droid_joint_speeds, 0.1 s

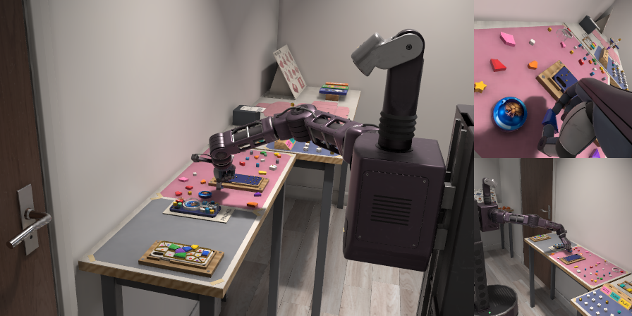R joints 91 54 -118 63 64 -70 103, 546 -495 848, 0 0 -100, 15 -99 0, 9, tips 14 23 91, 15 53 92, 6 36 60, -8 34 53, -18 33 48. Torso joints 623. Base. Camera 102 948 1500, 25 -91 -34, -96 -27 3

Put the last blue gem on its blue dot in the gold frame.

[0.48, 0.29, -0.38, 1.00, -0.25, 0.33, -0.27, 0.90, 0.000, 0.000, 0.000, 0.000, 0.000, 0.000, 0.000, 0.000, 0.000, 0.000, 0.000, 0.000, 0.000, 0.000, 0.000, 0.006, 0.000, 0.000, 0.00]
